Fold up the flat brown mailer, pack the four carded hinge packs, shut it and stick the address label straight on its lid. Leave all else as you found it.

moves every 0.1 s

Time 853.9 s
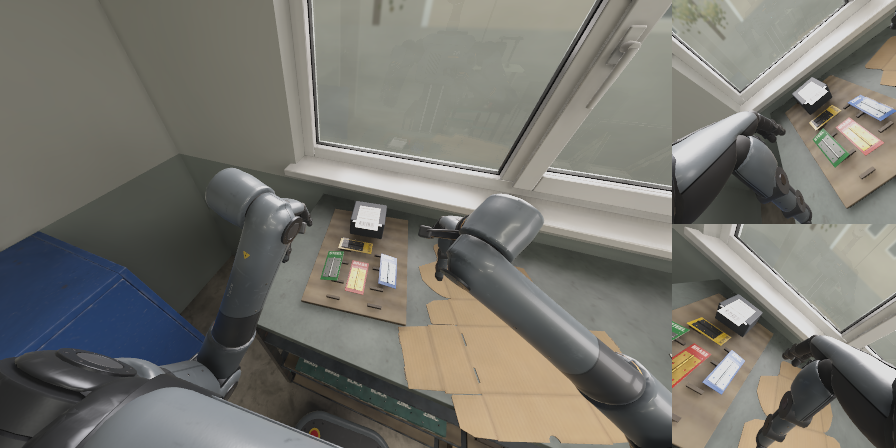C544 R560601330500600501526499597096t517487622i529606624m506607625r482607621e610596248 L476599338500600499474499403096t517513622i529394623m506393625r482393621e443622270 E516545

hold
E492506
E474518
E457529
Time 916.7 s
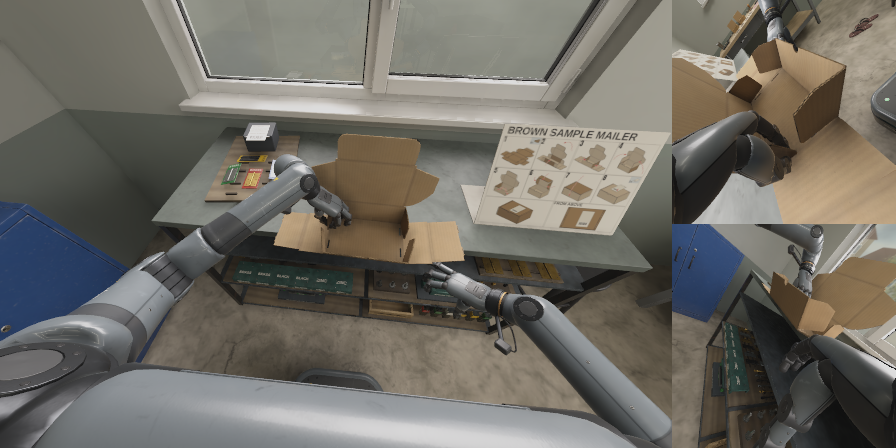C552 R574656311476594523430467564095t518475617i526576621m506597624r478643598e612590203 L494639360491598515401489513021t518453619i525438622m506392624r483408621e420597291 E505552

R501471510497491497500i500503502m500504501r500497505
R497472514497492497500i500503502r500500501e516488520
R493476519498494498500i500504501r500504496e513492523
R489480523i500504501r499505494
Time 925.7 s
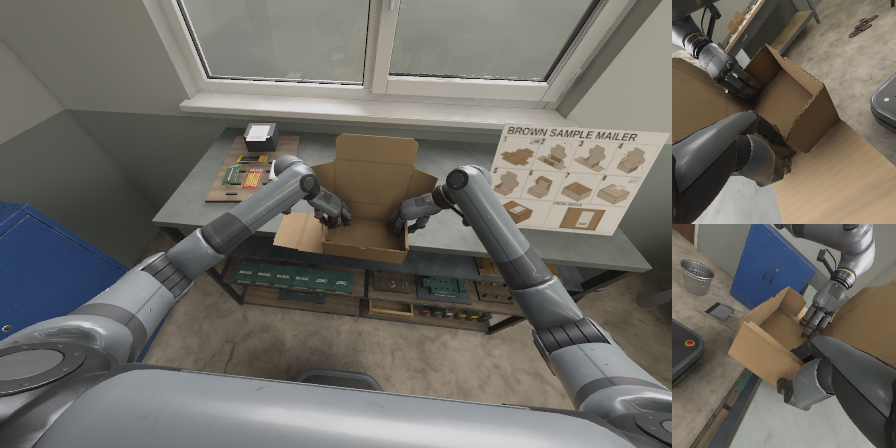C552 R554635351500600500401500514005t519550618i526571627m506570625r486570627e598602266 L494639360491598515401489513020t518453620i525438622m506394624r483408621e419597291 E505552

R499508503
R498511502
R498514502
R499518502
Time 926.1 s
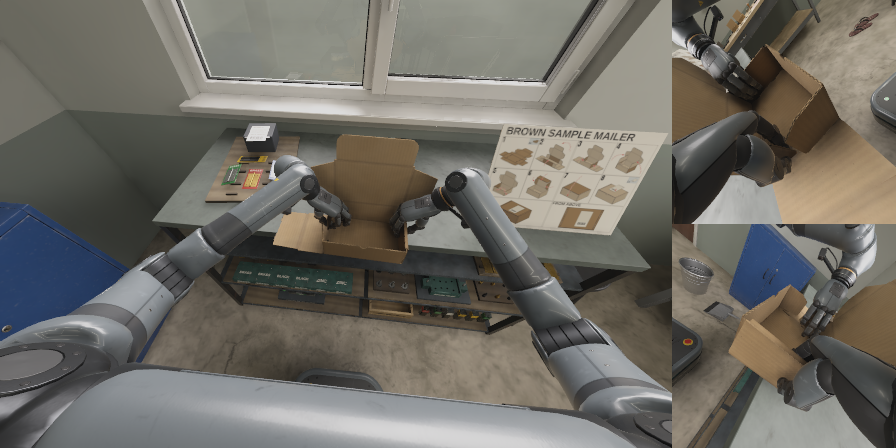C552 R554637352500600502401499513004t519550618i526571627m506571625r485570627e598602267 L493640360491598516401489513020t518453620i525438622m506394624r483408621e420597292 E505552

R499521502t505519488
R498521502
hold
L497513500
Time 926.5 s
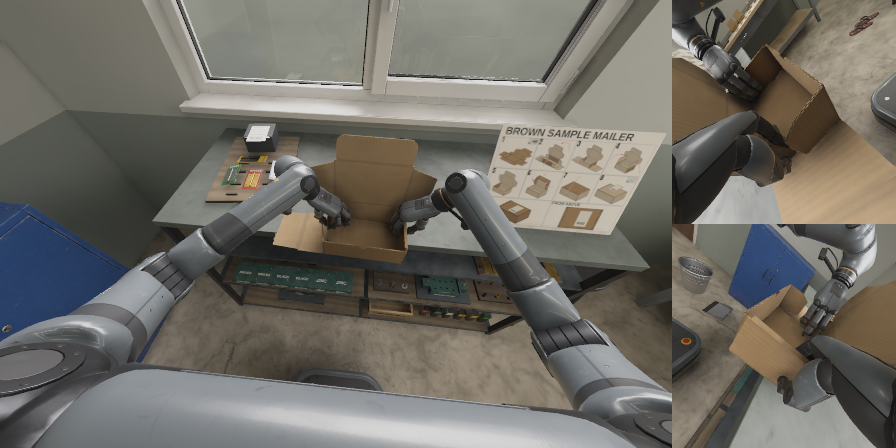C551 R554638352499600503401498513004t521552616i526572627m506572625r485571627e598602267 L493640361490598516401488512020t518453620i525438622m506394624r483408621e420597292 E505552

Rt503517490
R497518501t497497502i500498499m500496499r500505499
Rt494478506i500499499m500493498r499506499
Rt495474507m500490497
Rt498473505m500490497
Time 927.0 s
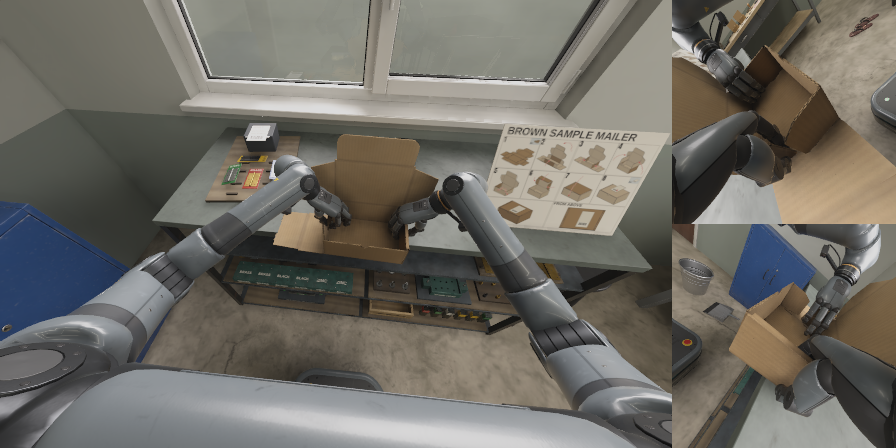C552 R553640351499600501401499513015t516536621i525568625m506567624r485574625e598603266 L494640360491598516401489513020t518453619i525438622m506393624r483408621e420597291 E505552

R502509501t499478502i500504501m500493498r500503500
Rt500489500m500496499r500504499 L498512499
Rt500498499m500499500 L498513499
R504509501t500503499i500504501m500502501r500504499 L498513499
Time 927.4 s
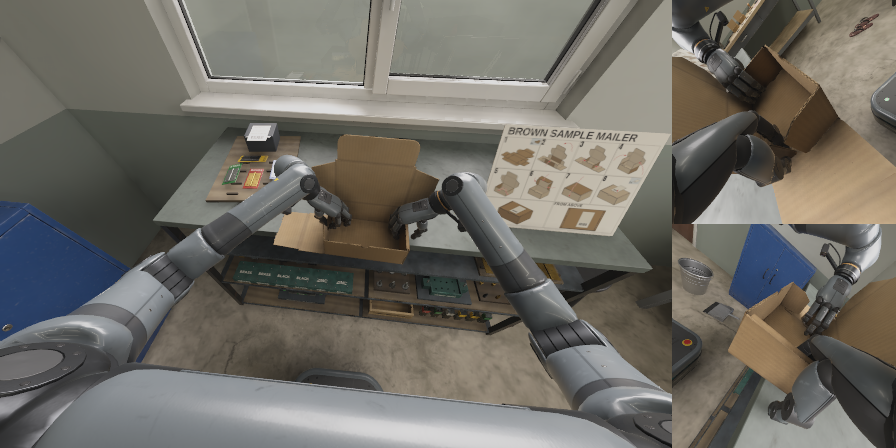C552 R553640351499600501401499514032t516517623i525567625m506565624r485577625e598603266 L494640360491598516401489513021t518453619i525438622m506393624r483408621e420597291 E505552

Rm500505501
Rt500502500m500507501
Rm500506500
R502509501m500501500
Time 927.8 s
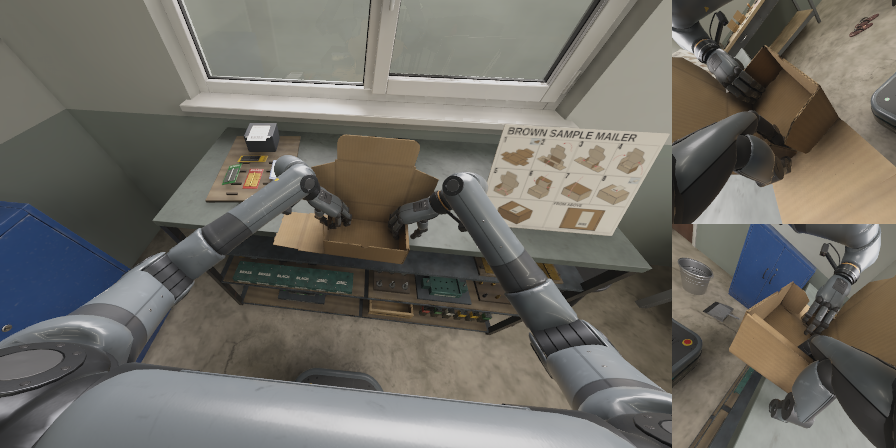C552 R553640351499600501401499514033t516520623i526569625m506570625r485579624e598603266 L494640360491598516401489513020t518453620i525438622m506394624r483408621e420597291 E505552

R501509502m500497500
Lt499510503i500495499m500507501r499493500
Rm500496500 Lt503518502i501494499m500509501r499487498
Rm500496499 Lt508526504i501487503r499487498
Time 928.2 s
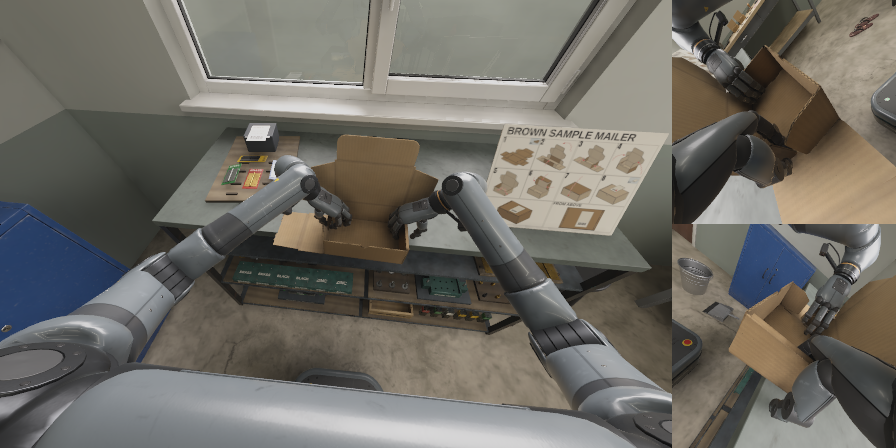C552 R553640351499600501401499514032t516520623i525569625m506569625r485579624e598603266 L494640360491598516401489513027t518459621i525436621m506395623r483402621e420597291 E505552

Rm500496499 L496512500t508534504i501487502r499487497
Rm500496499 Lt502534502i501487502r499487496
Rm500496498 Lt497530499i501487501r499487495
Rm500497498 L495512499t495524496i501487500m500508501r499487494
